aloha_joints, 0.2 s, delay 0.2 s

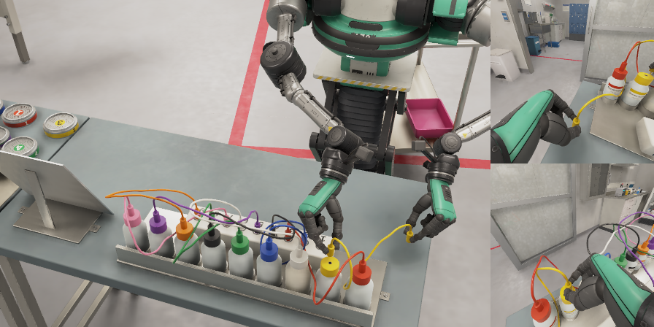R joints 75 -5 -69 42 18 -62 115, 724 56 180, 46 42 -79, 68 -73 1, 2, tips 16 34 124, 16 58 125, 7 45 63, -10 43 56, -22 42 51. L joints 69 64 -92 110 18 -47 131, 550 217 88, 39 -48 -79, -78 -62 -1, 3, tips 15 -33 125, 16 -58 126, 6 -44 64, -10 -43 57, -22 -42 52. Torso joints 335. Base. Camera 1526 182 1072, -72 -27 -64, -33 94 -3
[1.202, 1.116, -1.614, 1.924, 0.307, -0.819, 2.283, 0.03, 0.015, -0.033, 0.125, 0.016, -0.058, 0.126, 0.006, -0.044, 0.064, -0.010, -0.043, 0.057, -0.022, -0.042, 0.052, 1.308, -0.095, -1.210, 0.733, 0.306, -1.077, 2.008, 0.03, 0.016, 0.034, 0.124, 0.016, 0.058, 0.125, 0.007, 0.045, 0.063, -0.010, 0.043, 0.056, -0.022, 0.042, 0.051, 0.335, 0.000, 0.000, 0.000]

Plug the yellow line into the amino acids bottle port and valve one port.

[1.187, 1.118, -1.605, 1.916, 0.278, -0.797, 2.323, 0.00, 0.016, -0.041, 0.123, 0.017, -0.049, 0.124, 0.006, -0.044, 0.065, -0.010, -0.043, 0.057, -0.022, -0.042, 0.053, 1.331, -0.112, -1.275, 0.676, 0.340, -1.022, 2.070, 0.00, 0.017, 0.039, 0.123, 0.017, 0.053, 0.124, 0.007, 0.045, 0.063, -0.010, 0.043, 0.056, -0.022, 0.042, 0.052, 0.334, 0.000, 0.000, 0.000]
